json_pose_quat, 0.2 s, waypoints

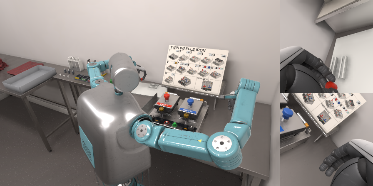R 493 -343 290, 0 0 -100, 77 64 0, 34, tips 15 22 125, 23 71 126, 6 71 125. L 529 505 113, 0 1 -100, -97 25 0, 11, tips 15 -34 125, 24 -60 125, 6 -60 126. Base. Camera -252 -741 909, 43 72 -54, 82 -56 -9
{"right": {"position": [0.493, -0.343, 0.290], "rotation": [0.002, 0.422, 0.906, 0.000], "gripper": 0.034, "thumb": [0.015, 0.022, 0.125], "index": [0.023, 0.071, 0.126], "middle": [0.006, 0.071, 0.125]}, "left": {"position": [0.529, 0.505, 0.113], "rotation": [0.004, -0.613, 0.790, 0.004], "gripper": 0.011, "thumb": [0.015, -0.034, 0.125], "index": [0.024, -0.060, 0.125], "middle": [0.006, -0.060, 0.126]}, "base": [0.000, 0.000, 0.000]}

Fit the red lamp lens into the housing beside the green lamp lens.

{"right": {"position": [0.494, -0.343, 0.290], "thumb": [0.016, 0.022, 0.125]}, "left": {"position": [0.511, 0.449, 0.141], "rotation": [-0.001, -0.564, 0.826, 0.000], "gripper": 0.000, "thumb": [0.016, -0.045, 0.122], "index": [0.022, -0.056, 0.123], "middle": [0.006, -0.055, 0.123]}}
